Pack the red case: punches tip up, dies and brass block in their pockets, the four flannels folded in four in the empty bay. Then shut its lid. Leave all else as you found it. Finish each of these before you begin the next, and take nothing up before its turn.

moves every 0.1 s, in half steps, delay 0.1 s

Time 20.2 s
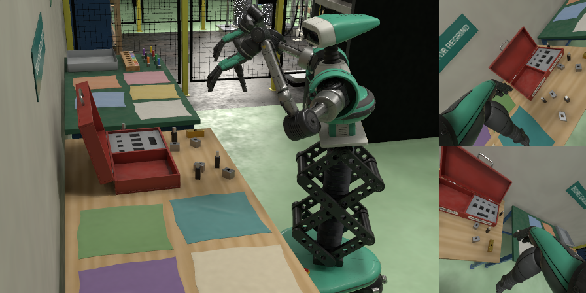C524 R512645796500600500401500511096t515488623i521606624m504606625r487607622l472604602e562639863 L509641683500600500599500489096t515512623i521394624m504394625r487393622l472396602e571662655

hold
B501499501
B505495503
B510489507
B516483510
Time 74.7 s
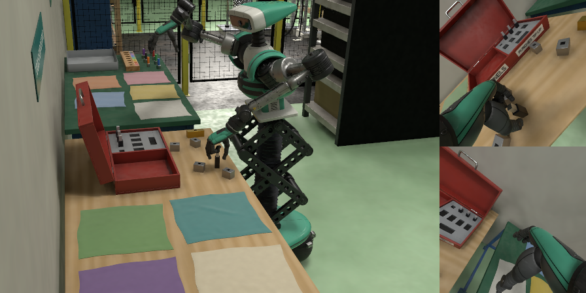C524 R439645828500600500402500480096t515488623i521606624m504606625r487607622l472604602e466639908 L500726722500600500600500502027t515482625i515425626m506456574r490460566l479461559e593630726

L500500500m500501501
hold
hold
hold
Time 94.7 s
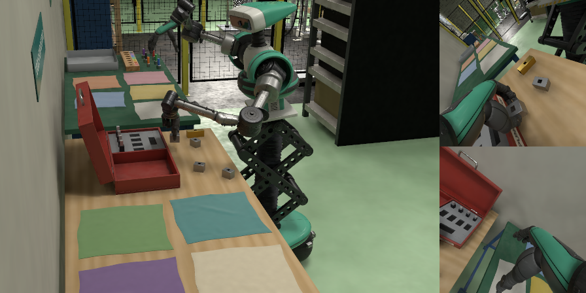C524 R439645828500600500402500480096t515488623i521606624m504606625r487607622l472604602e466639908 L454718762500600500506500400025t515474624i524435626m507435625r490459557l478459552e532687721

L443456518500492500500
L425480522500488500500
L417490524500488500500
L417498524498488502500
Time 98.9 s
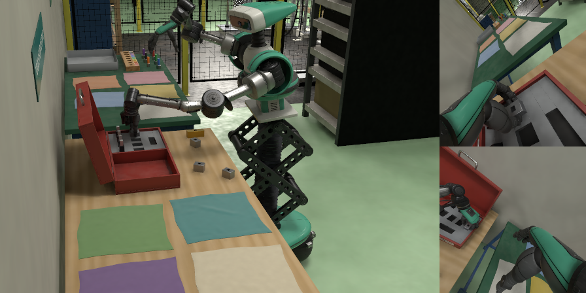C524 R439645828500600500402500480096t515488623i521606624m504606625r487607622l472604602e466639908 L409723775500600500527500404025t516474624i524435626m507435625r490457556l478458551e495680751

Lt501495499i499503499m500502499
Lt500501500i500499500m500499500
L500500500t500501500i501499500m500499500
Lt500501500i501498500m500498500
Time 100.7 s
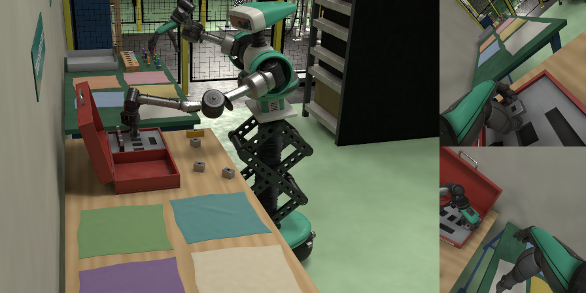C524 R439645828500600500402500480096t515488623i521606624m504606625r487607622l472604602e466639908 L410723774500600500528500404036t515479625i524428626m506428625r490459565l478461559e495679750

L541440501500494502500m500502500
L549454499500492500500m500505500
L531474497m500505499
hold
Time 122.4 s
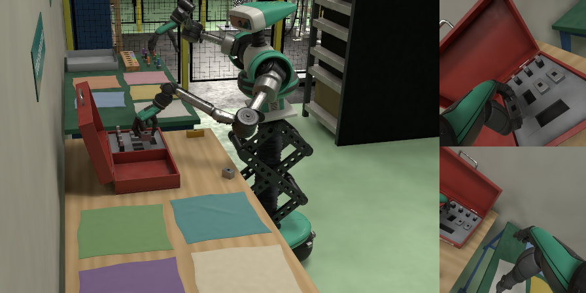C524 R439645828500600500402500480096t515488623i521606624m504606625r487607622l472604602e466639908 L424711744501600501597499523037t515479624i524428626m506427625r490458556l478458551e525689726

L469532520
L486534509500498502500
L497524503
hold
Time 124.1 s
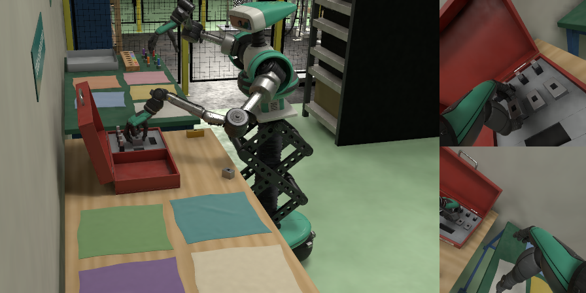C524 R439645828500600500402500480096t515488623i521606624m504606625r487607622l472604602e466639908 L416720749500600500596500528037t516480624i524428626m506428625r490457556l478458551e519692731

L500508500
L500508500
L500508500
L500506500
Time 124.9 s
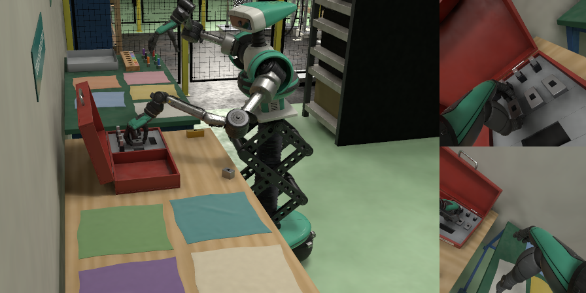C524 R439645828500600500402500480096t515488623i521606624m504606625r487607622l472604602e466639908 L416723749500600500596500528037t516480624i524428626m506428625r490457556l478458551e520693731

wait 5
L500500500t500488498i499506499m499505499
Lt500499500i500501500m500501500
Lt500501500i500499500m500499500
Lt500501500i500498500m500498500
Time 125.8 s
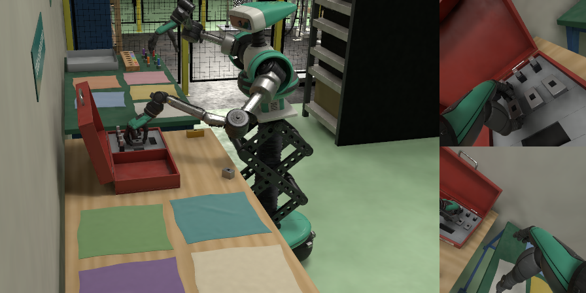C524 R439645828500600500402500480096t515488623i521606624m504606625r487607622l472604602e466639908 L416723749500600500596500528038t516480624i524428626m506428625r490457556l478458551e520693731

Lt500501500i500498500m500497500
Lt500502500i500497500m500497500
Lt500504500i500495500m500496500
Li500497500
Lt500504500i500498500
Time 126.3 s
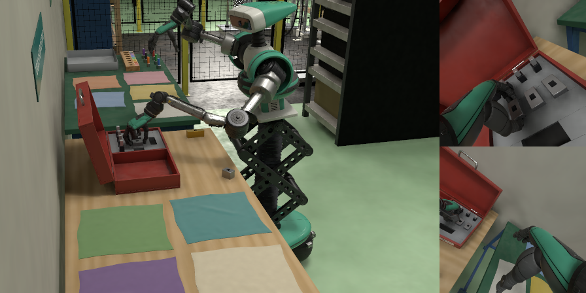C524 R439645828500600500402500480096t515488623i521606624m504606625r487607622l472604602e466639908 L416723749500600500596500528043t516483624i524425626m506425625r490457556l478458551e520693731

hold
Lt500501500
Lt500499500
Lt500498500m501499500
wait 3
Lt500498500
hold
Lm499500500
hold
Lt501499499
hold
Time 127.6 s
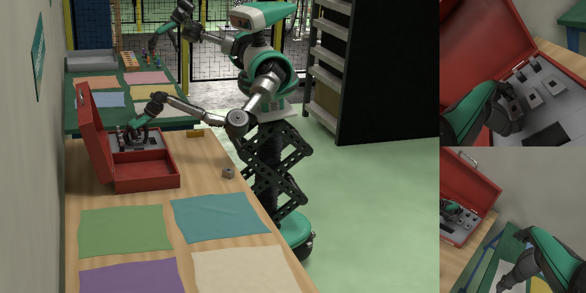C524 R439645828500600500402500480096t515488623i521606624m504606625r487607622l472604602e466639908 L416723749500600500596500528047t517484624i524422626m506422625r490457556l478458551e520693731

hold
L502480500t500501500
L504456499
L516436491500504500500t499501501i500499500r500501502l500501502
L530436484498508500500r501503504l500501503
L525456487i500500499r500502506l501502506
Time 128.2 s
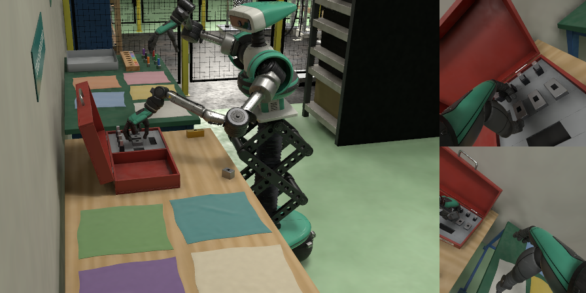C524 R439645828500600500402500480096t515488623i521606624m504606625r487607622l472604602e466639908 L417716748500600500596500527048t517485624i524422626m506422625r490457556l478458551e520691730

L512482494t499499500i500501500r500501504l501501503
Lr500500502l501502504
Lr500500502l501501503
Lr500500502
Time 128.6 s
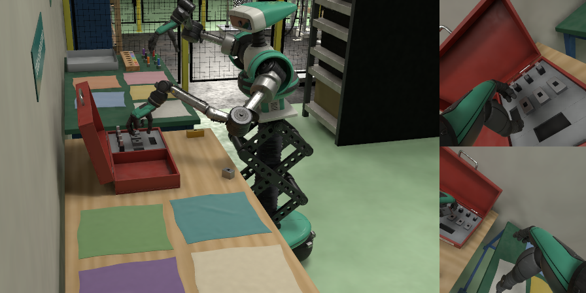C524 R439645828500600500402500480096t515488623i521606624m504606625r487607622l472604602e466639908 L421711747500600500597500524048t515484624i524422626m506422625r490460562l478460556e522689728

L523500491500508500500t500506500i500494500m500495500r500500502l500500502
L558500470500518500500t500507500i500493500m500494500r500500502
L588502455500524500500r500500502
L600502449502526500500
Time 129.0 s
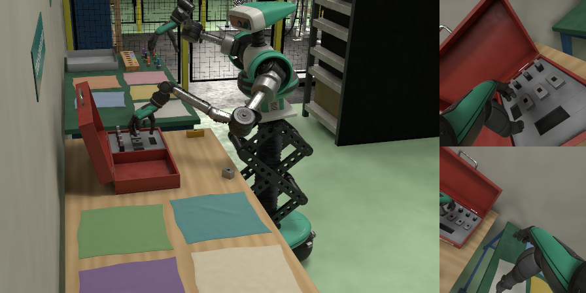C524 R438645828500600500402500480096t515488623i521606624m504606625r487607622l472604602e466639908 L425711744500600499598500519055t515488624i524418626m506418625r490460564l479461559e527689725

L602504449502528498500
L602504449500528498500
L597504452500526498500e620384460
L589502459500526498500e598340473
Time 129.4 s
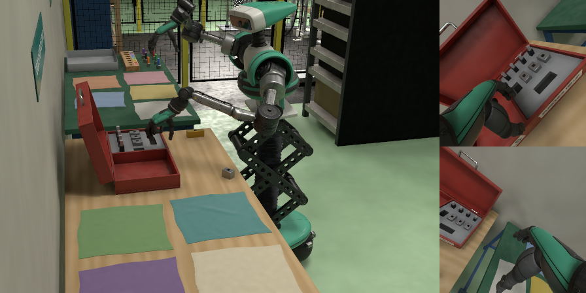C524 R439645828500600500402500480096t515488623i521606624m504606625r487607622l472604602e466639908 L443712735500600500600500503060t515491624i524416626m506416625r490460566l478461559e551679714

L582500463502524498500
L587500458502524498500
L593502451502524500500
L599500445500524500500
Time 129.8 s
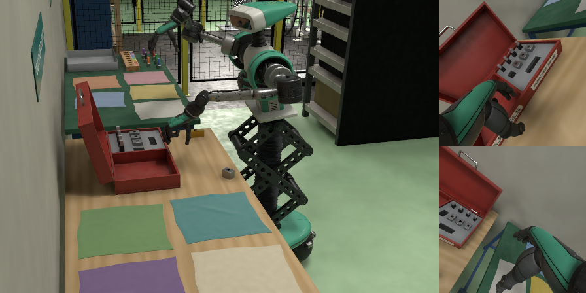C524 R439645828500600500402500480096t515488623i521606624m504606625r487607622l472604602e466639908 L463712726500600500598499482060t515491624i524416626m506416625r490460566l478461559e568645712

L599502445500526500500
L600504447502528500500
L600504447502528500500
L600502449500526498500
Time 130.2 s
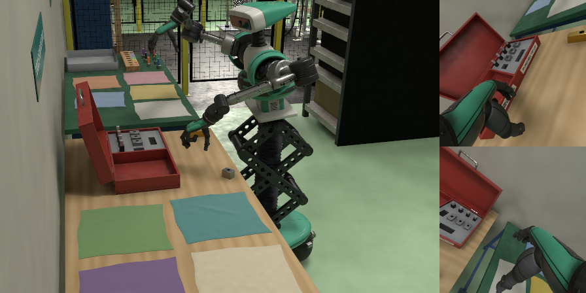C524 R439645828500600500402500480096t515488623i521606624m504606625r487607622l472604602e466639908 L483713716499600499594500465060t515491624i524416626m506416625r490460566l478461559e581634719

L599504451500528498500
L595506452500528498500
L586512456500528498500
L563530467500518498500
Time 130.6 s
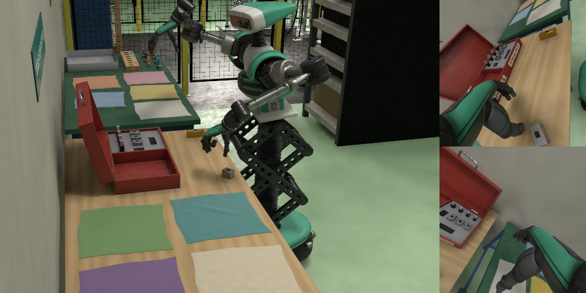C524 R439645828500600500402500480096t515488623i521606624m504606625r487607622l472604602e466639908 L502713706499600500585500448060t515491624i524416626m506416625r490460566l478461559e592635723

L537550480
L516552491
L505542497
L502522500
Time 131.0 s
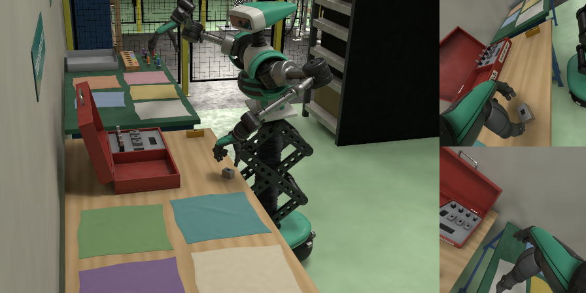C524 R439645828500600500402500480096t515488623i521606624m504606625r487607622l472604602e466639908 L512721702500600500581500441060t515491624i524416626m506416625r490460566l478461559e593637723

L502508500
hold
hold
hold
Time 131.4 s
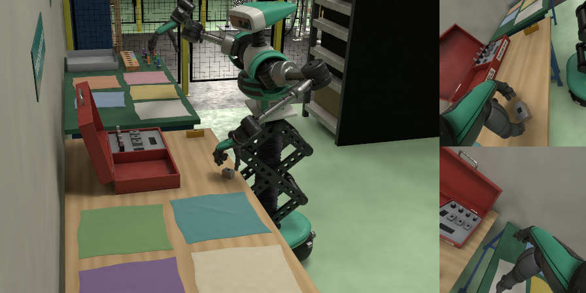C524 R439645828500600500402500480096t515488623i521606624m504606625r487607622l472604602e466639908 L512724702500600500581500441060t515491624i524416626m506416625r490460566l478461559e592638722

L500508500500502500500
L502516500
L502524500
L502526500
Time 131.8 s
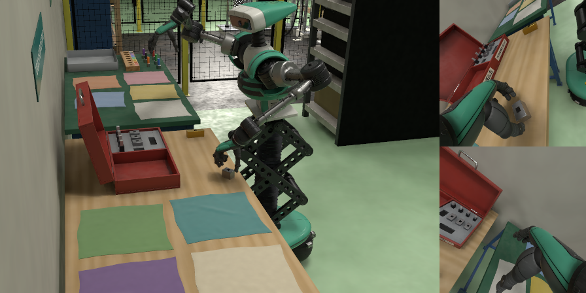C524 R439645828500600500402500480096t515488623i521606624m504606625r487607622l472604602e466639908 L512726702500600500580500440060t515491624i524416626m506416625r490460566l478461559e592639722

L500522500
L500516500
hold
hold
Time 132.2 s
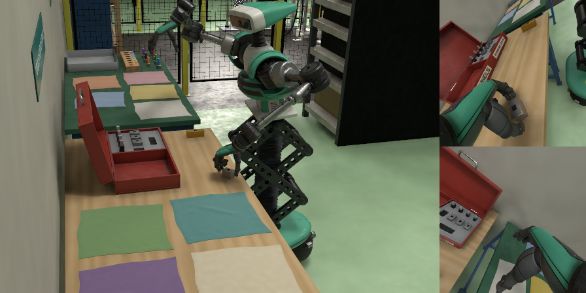C524 R439645828500600500402500480096t515488623i521606624m504606625r487607622l472604602e466639908 L512731702500600500580500440060t515491624i524416626m506416625r490460566l478461559e591640721

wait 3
L500500500t500494500i500504500m500505500
hold
Lt500494500i500504500m500505500
Lt500496500i500505500m500505500
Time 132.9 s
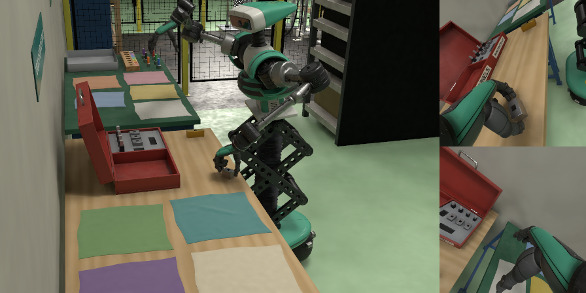C524 R439645828500600500402500480096t515488623i521606624m504606625r487607622l472604602e466639908 L512731702500600500580500440053t515487624i524418626m506420625r490460566l478461559e591640721

Lt500496500i500505500m500505500
Lt500496500i500506500m500505500
Lt500496500i500506500m500505500
Lt500496500i500506500m501500500
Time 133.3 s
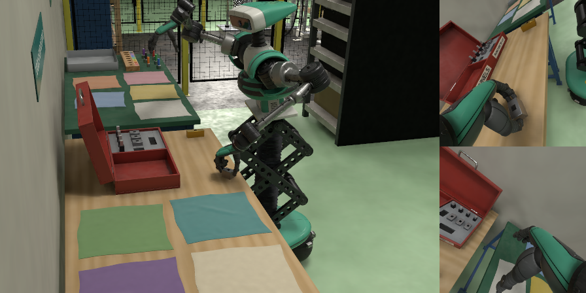C524 R439645828500600500402500480096t515488623i521606624m504606625r487607622l472604602e466639908 L512731702500600500580500440043t515482624i524424626m506425625r490460566l478461559e591640721

Lt499500500i500502500m500499500
Lt500493499i499504499m500503499r500500499
Lt501485497i499508498m499508498r500500497l501500497
Lt502479495i498511497m500511497
Lm500509497r500500497
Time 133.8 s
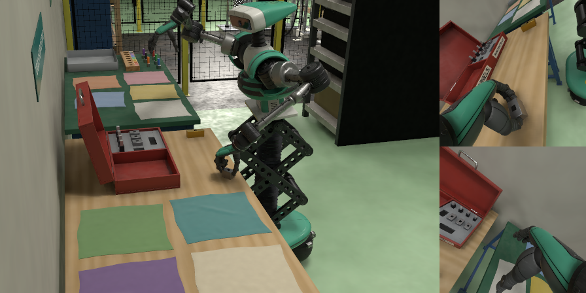C524 R439645828500600500402500480096t515488623i521606624m504606625r487607622l472604602e466639908 L512731702500600500580500440038t515480624i524427626m506427625r490460564l479461558e591640721

Lt502480495i499512497m500510497r500500497l501500497
hold
Li499512498r500500497
Lr500499497l500500498
hold
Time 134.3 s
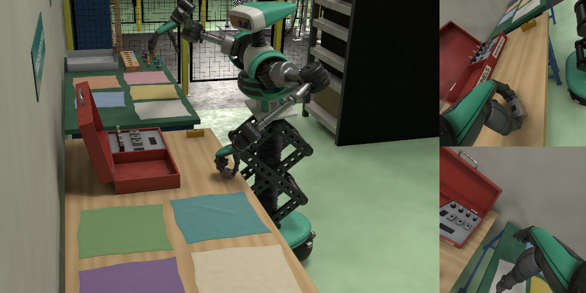C524 R439645828500600500402500480096t515488623i521606624m504606625r487607622l472604602e466639908 L512731702500600500580500440037t515479624i524428625m507427625r490460560l479461554e591640721

hold
L500486500t501480495r500499498l500499498
L500472500
L500454500500500502500
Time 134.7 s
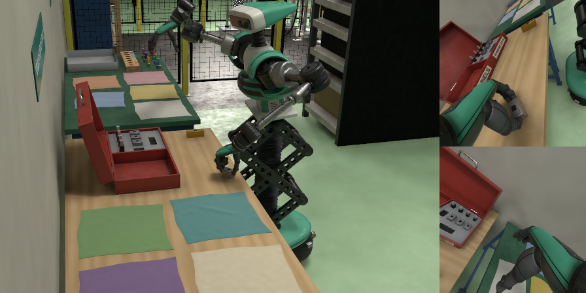C524 R439645828500600500402500480096t515488623i521606624m504606625r487607622l472604602e466639908 L512730701500600500580500440037t515479624i524428626m507428625r490459557l479460552e591640721

L500438502r499499499l500499499
L493424505
L482420508500498500500e504476511
L459442517500490500500
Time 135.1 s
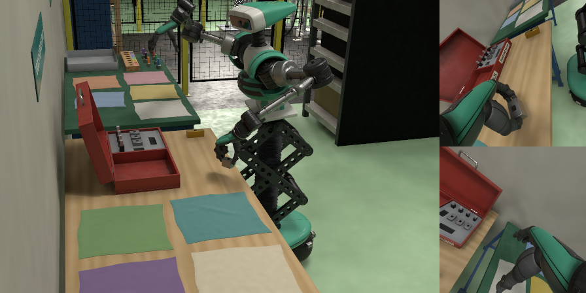C524 R439645828500600500402500480096t515488623i521606624m504606625r487607622l472604602e466639908 L511717702499600500580500440037t515479624i524428626m507428625r490458556l478459551e594637724

L437470525500480500500
L419490531502474500500
L415496532500474500500
L412498535500474500500
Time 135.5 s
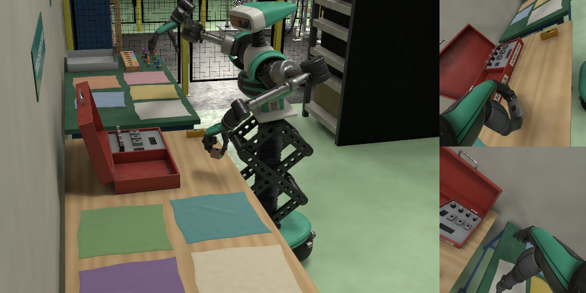C524 R439645828500600500402500480096t515488623i521606624m504606625r487607622l472604602e466639908 L498711707500600500588500452037t515479624i524428626m507428625r490458556l478459551e591634723

L412498535500476500500
L412496535500476502500
L414496534500474502500
L414498536500474502500e441512478
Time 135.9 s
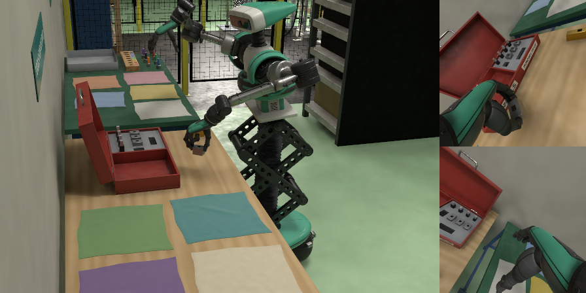C524 R439645828500600500402500480096t515488623i521606624m504606625r487607622l472604602e466639908 L480711713500600500595500468037t515479624i524428626m507428625r490458556l478459551e581636718

L412498535500476502500
L411498537500476502500
L412496535500476502500
L418496528500476502500e442664483
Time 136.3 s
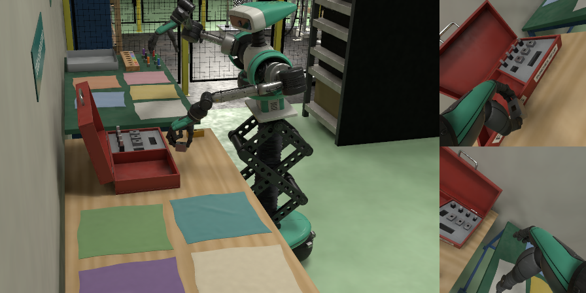C524 R439645828500600500402500480096t515488623i521606624m504606625r487607622l472604602e466639908 L462712721501600500599500484037t515479624i524428626m507428625r490458556l478459551e569642713

L423496523498476502500e432678501
L420496525498476502500e416654520
L415494532498476502500
L411498537498476502500
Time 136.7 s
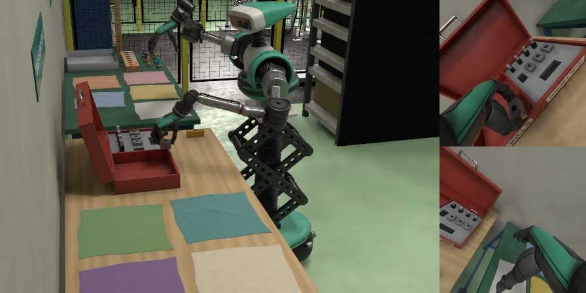C524 R439645828500600500402500480096t515488623i521606624m504606625r487607622l472604602e466639908 L446711726500600500600500501037t515479624i524428626m507428625r490458556l478459551e556674712

L409496539498476502500t503480495r500499499l500499500
L414498536498474500500
L417498532498472500500
L432508528498478502500
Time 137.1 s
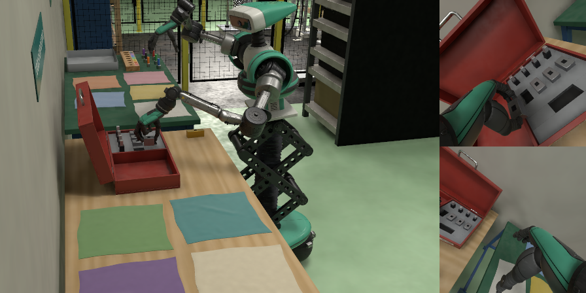C524 R439645828500600500402500480096t515488623i521606624m504606625r487607622l472604602e466639908 L431712732500600501599500517037t516479624i524428626m507428625r490457556l478458551e535687720

L450520523498488502500
L471530512
L487530505
L498524500
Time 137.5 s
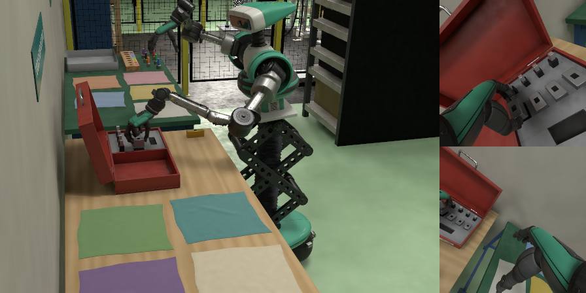C524 R438645828500600500402500480096t515488623i521606624m504606625r487607622l472604602e466639908 L420715737500600500596500527037t516479624i524428626m507428625r490457556l478458551e524690727

L502510502
hold
hold
hold
hold
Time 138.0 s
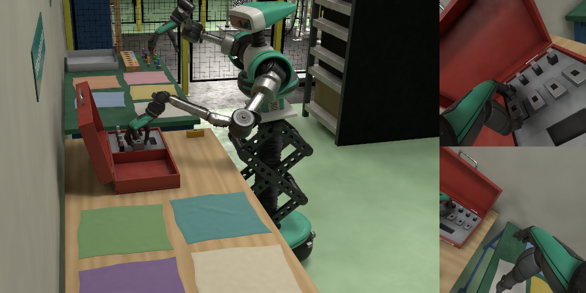C524 R439645828500600500402500480096t515488623i521606624m504606625r487607622l472604602e466639908 L419719737500600500596500527037t516479624i524428626m507428625r490457556l478458551e524691727

hold
hold
L502496500t500480495
hold
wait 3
